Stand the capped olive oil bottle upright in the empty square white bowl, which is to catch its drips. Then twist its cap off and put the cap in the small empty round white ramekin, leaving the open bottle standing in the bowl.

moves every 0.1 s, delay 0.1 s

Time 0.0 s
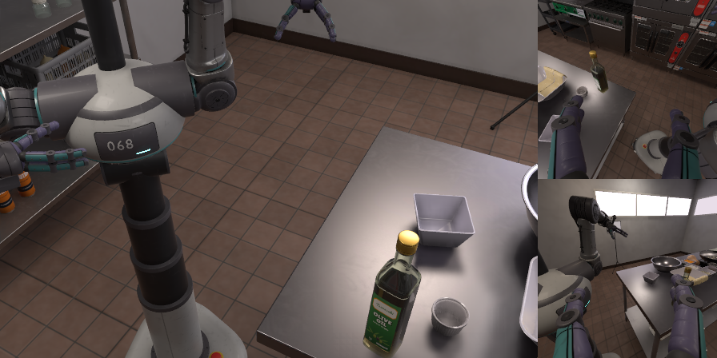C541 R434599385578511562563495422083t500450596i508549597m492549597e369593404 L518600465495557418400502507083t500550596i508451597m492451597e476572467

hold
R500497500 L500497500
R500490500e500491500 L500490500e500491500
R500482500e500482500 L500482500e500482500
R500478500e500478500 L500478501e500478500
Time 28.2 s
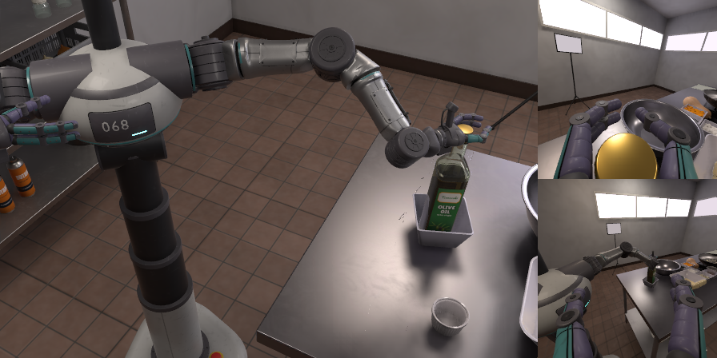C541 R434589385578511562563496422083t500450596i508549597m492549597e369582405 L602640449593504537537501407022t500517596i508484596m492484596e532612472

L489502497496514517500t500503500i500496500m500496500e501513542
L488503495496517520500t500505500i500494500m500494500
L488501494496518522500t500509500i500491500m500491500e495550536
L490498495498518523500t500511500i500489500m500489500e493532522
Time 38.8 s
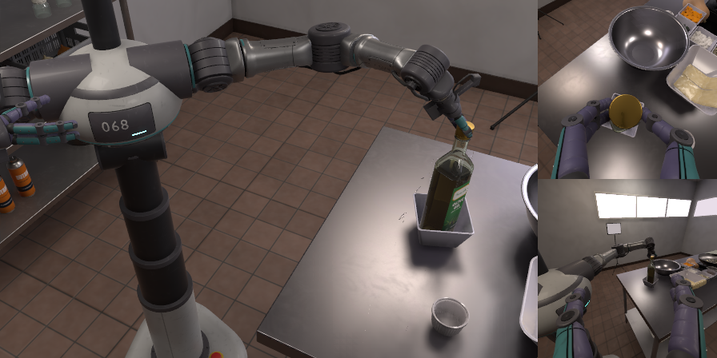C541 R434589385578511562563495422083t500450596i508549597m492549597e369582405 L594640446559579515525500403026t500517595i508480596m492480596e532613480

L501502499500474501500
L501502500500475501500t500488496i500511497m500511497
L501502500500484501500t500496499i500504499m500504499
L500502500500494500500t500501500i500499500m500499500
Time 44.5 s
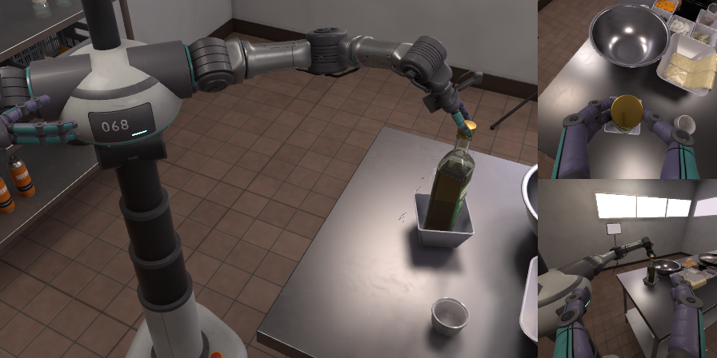C541 R434589385578511562563495422083t500450596i508549597m492549597e369582405 L594639447561579500501500400026t500519595i508482596m492481596e532618487

L501502499500473500500
L501502499500474501500
L501502499500474501500
L501502499500473501500
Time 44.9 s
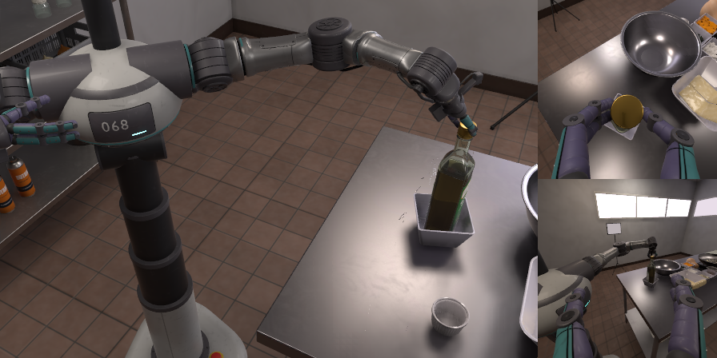C541 R434589385578511562563495422083t500450596i508549597m492549597e369582405 L595639447556579524539500408026t500519595i508482596m492481596e532610476

L501502499500475500500
L500500499500484500500
L500497500
L500494501
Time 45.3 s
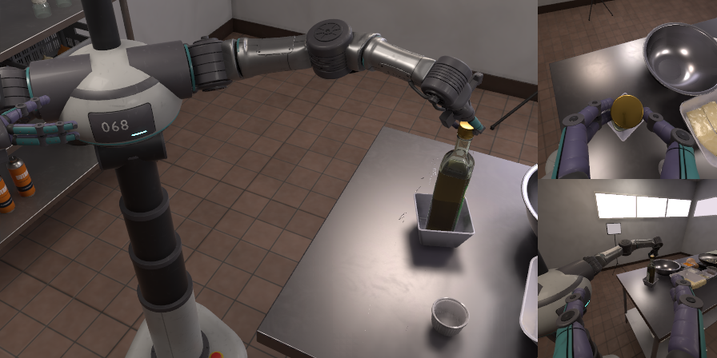C541 R434589385578511562563495422083t500450596i508549597m492549597e369582405 L595638447549579537560500420026t500519595i508482596m492481596e531608466

L499490501
L499488500
L500488499
L500492500
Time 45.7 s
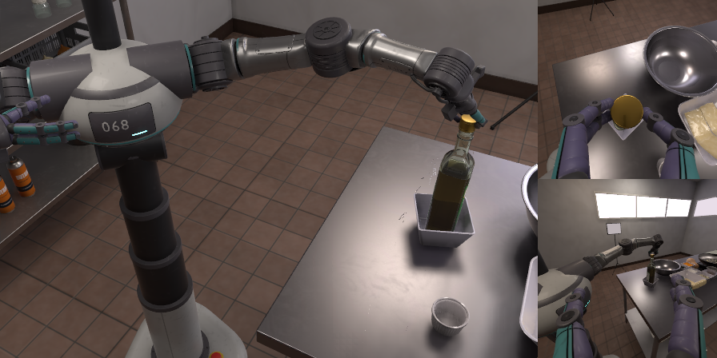C541 R434589385578511562563495422083t500450596i508549597m492549597e369582405 L595634447549579537560500420026t500519595i508481596m492481596e530606465

hold
hold
hold
hold
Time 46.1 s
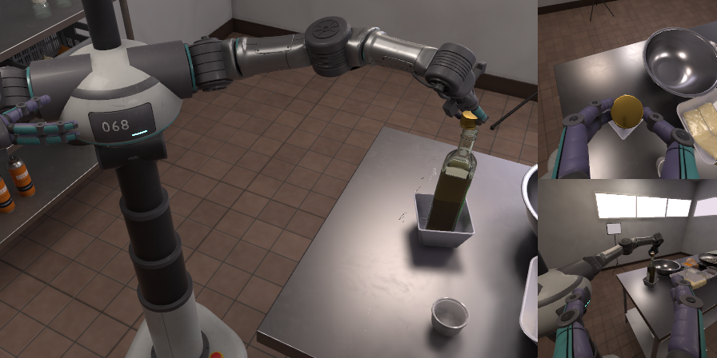C541 R434589385578511562563495422083t500450596i508549597m492549597e369582405 L595633447549579537560500420026t500519595i508482596m492481596e530606465

hold
L499492499
L499485498500502500500
L498488492500509499500
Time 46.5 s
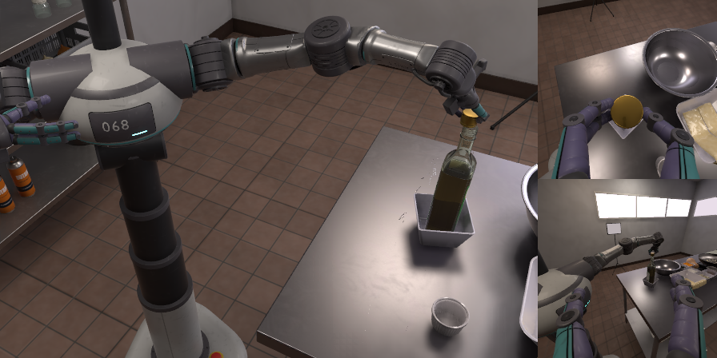C541 R434589385578511562563495422083t500450596i508549597m492549597e369582405 L595630446549579536559500419026t500519595i508482596m492481596e529605464

L497495486501515498500
L497499482501519497500
L496501480501522496500
L496502479500523496500
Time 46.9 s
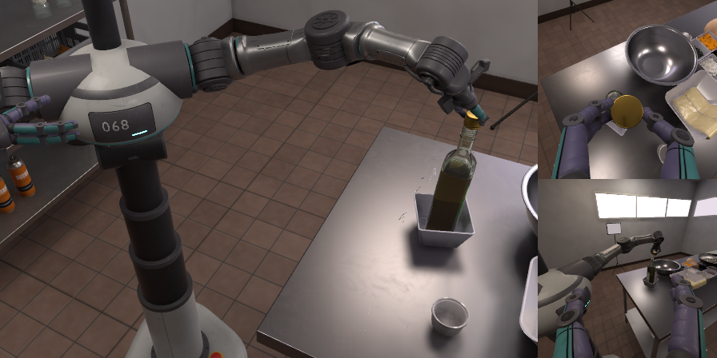C541 R434589385578511562563495422083t500450596i508549597m492549597e369582405 L593629439561577522535499406026t500519595i508482596m492481596e530605470

L496502479500523497500
L496501478501523497500
L496502478501522497500
L495506475500522497500
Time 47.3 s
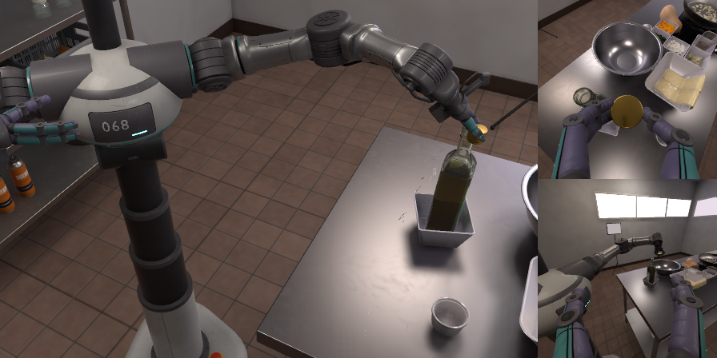C541 R434589385578511562563495422083t500450596i508549597m492549597e369582405 L592630429568573500501500400026t500519595i508482596m492481596e531606474

L495510470500521497500
L494516464500520497500
L493522459499520497500e501507483
L493524456499519497500
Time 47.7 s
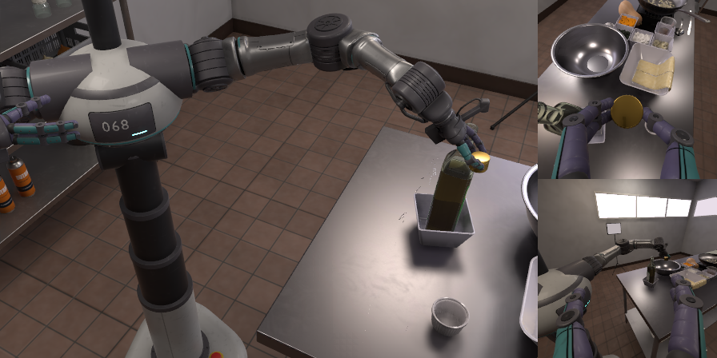C541 R434589385578511562563495422083t500450596i508549597m492549597e369582405 L589637413568570478469500405026t500519595i508482596m492481596e531608470

L493525456499519498500
L492526456498519498500
L493527459498517498500
L495532470499513498500
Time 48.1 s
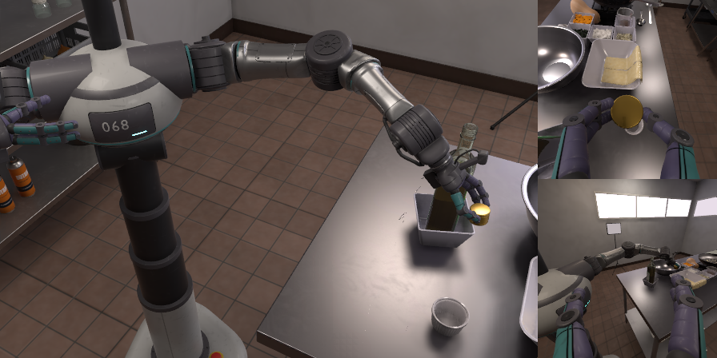C541 R434589385578511562563495422083t500450596i508549597m492549597e369582405 L586649393561568459445500417026t500519595i508482596m492481596e529612457

L497536483500508498500
L499531493
L500522498
L500511500
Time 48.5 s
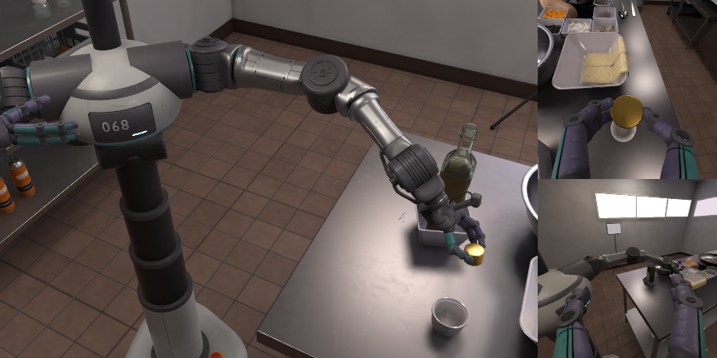C541 R434589385578511562563495422083t500450596i508549597m492549597e369582405 L585663389559567455439501421026t500519595i508482596m492481596e527619451

L500503501
hold
hold
L499500500
R500504500e500504500 L499504500e500504500
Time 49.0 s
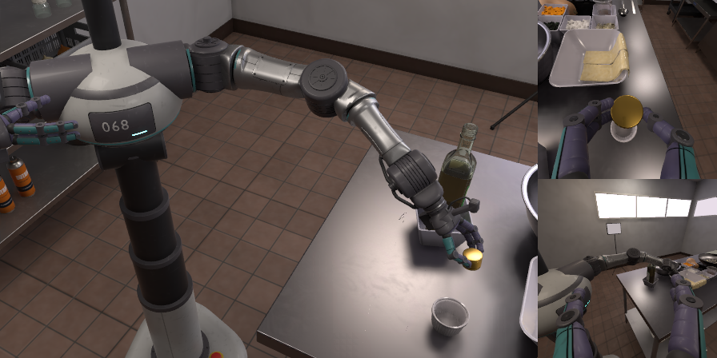C541 R434589385578511562563495422083t500450596i508549597m492549597e369582405 L585663389559567455439500421026t500519595i508481596m492481596e527619451

R500511500e500511500 L500510500e500511500
R500517500e500518500 L500517501t500483494i500516494e500518500
R500522500e499521500 L500522500e500522500
R499524501e499521500 L500524500e499523499
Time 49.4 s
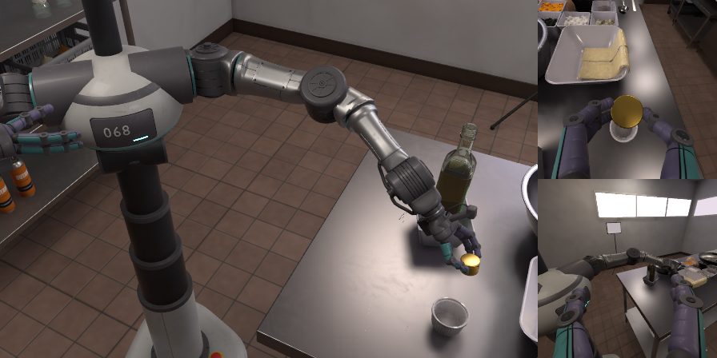C541 R434596385578511562563495422083t500450596i508549597m492549597e369589404 L585671389559567455439501421026t500519595i508482596m492482596e527626451

R499523501e499521500 L500523500e500521499
R500520500e500521500 L500520501e500520500
R500520500e500521500 L500520501e500520500
R500521500e500521500 L500521500e500521500
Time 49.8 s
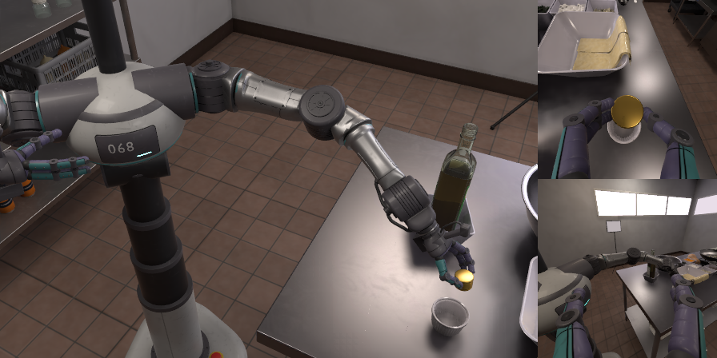C541 R434605385578511562563496422083t500450596i508549597m492549597e369598404 L585679389559567455439500421026t500519596i508482596m492482596e527636450

R500520500e500520500 L500520500e500521500
R500518500e500519500 L500518500e500519501
R500517501e500519501 L500517501e500518501
R499516501e501519501 L500516501e501518501
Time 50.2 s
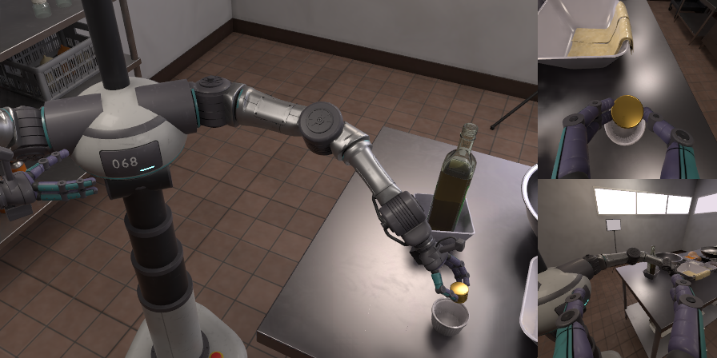C541 R434614385578511562563495422083t500450596i508549597m492549597e369607404 L585688389559567455439501421026t500519596i508482596m492482596e527645451

R499511500e501515501 L500510500e501514502
R500504500e501507500
hold
hold
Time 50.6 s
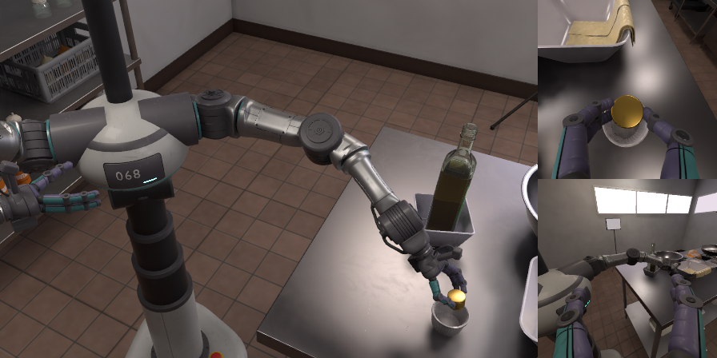C541 R434617385578511562563495422083t500450596i508549597m492549597e369611405 L585692389559567455439501421026t500519596i508482596m492482596e528648451

hold
L500508500
L500515500
L500514500
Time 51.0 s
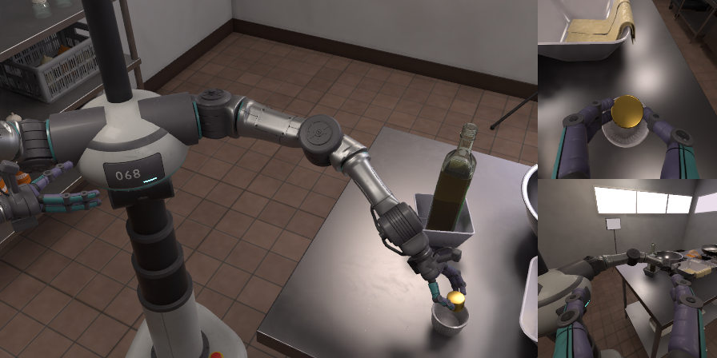C541 R434617385578511562563495422083t500450596i508549597m492549597e369611405 L585695389559567455439501421026t500519596i508482596m492482596e527650450

L500511500
L499510500
L499508500
L500505501
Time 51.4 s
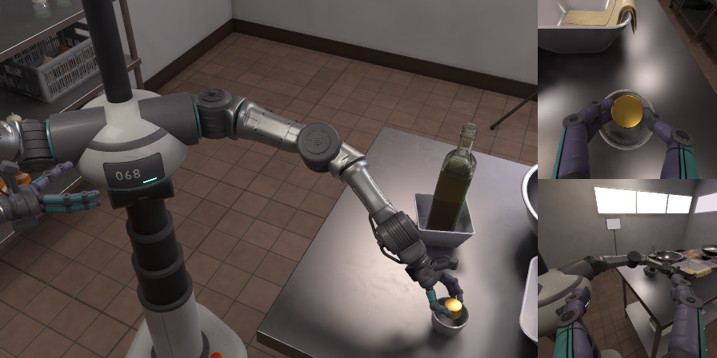C541 R434617385578511562563495422083t500450596i508549597m492549597e369611405 L585699389559567455439501421026t500519596i508482596m492482596e526652449

hold
hold
hold
Lt500491498i500508498m500507499
Lt500499500i500501500m500501500
